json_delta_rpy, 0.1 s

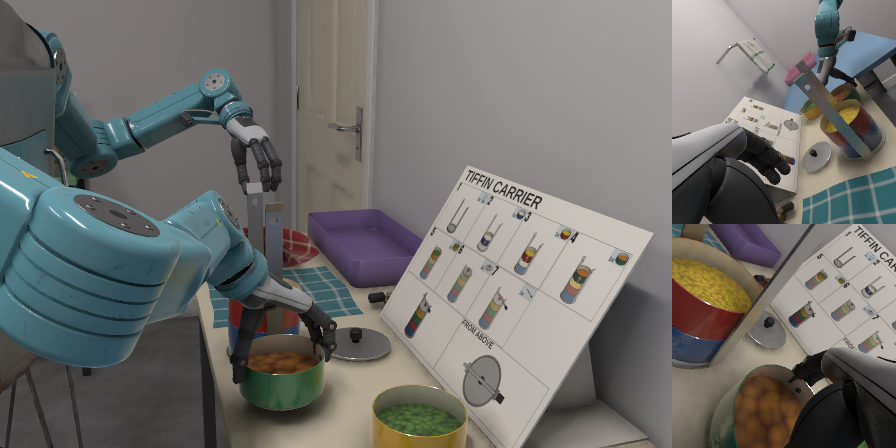R 439 -27 843, -1 0 -100, 87 49 -1, 96, tips 15 -10 122, 21 109 121, 4 108 122. L 399 385 986, 15 -21 -97, -54 80 -26, 60, tips 15 -9 125, 21 -84 125, 4 -84 125. Base. Camera 439 -757 1232, 9 96 -27, 100 -9 2

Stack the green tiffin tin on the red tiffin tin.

{"right": {"position": {"x": 0.1, "y": 0.2, "z": 23.2}, "grip": 0.92}}
